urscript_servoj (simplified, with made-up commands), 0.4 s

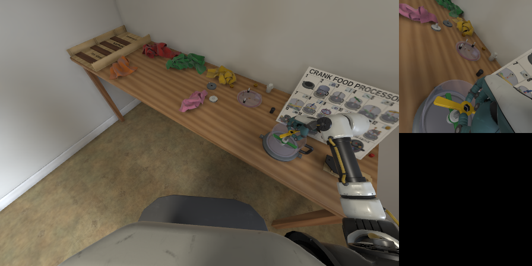R joints 9 42 101 53 -71 -1, 477 -384 113, -5 15 -99, 98 20 -2, 11, tips 17 28 107, 18 64 108, 6 44 64, -10 42 58, -22 42 52. Torso joints 456. Base. Head 4 56. Camera 62 0 687, 56 4 -83, 7 -100 0
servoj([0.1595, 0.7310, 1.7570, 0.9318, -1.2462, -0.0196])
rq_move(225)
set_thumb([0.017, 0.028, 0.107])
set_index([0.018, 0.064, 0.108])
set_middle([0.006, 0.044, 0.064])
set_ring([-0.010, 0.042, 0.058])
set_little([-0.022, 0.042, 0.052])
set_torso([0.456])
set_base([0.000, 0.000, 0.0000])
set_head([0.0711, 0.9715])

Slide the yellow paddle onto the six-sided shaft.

servoj([0.1556, 0.7182, 1.7407, 0.9232, -1.2347, -0.0356])
rq_move(255)
set_thumb([0.017, 0.032, 0.105])
set_index([0.018, 0.060, 0.106])
set_ring([-0.010, 0.041, 0.059])
set_little([-0.021, 0.042, 0.052])
set_base([0.000, 0.000, -0.0001])
